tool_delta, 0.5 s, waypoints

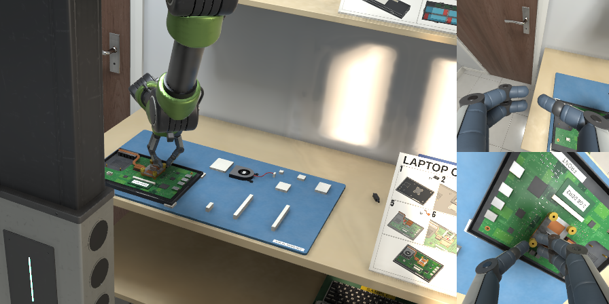R -121 952 1696, -6 100 -2, -96 -6 -28, 11, tips 0 -14 146, 12 14 147, -12 13 147. L -411 707 1785, 16 68 71, 97 2 -24, 12, tips 0 15 129, 12 -14 130, -12 -14 131. Base. Camera 1854, 3 47 88, 100 -7 0

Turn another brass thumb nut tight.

R499500503501508363499t500500500i500500500m500500500 L500500500t500499500i500500500m500501500 B500500500
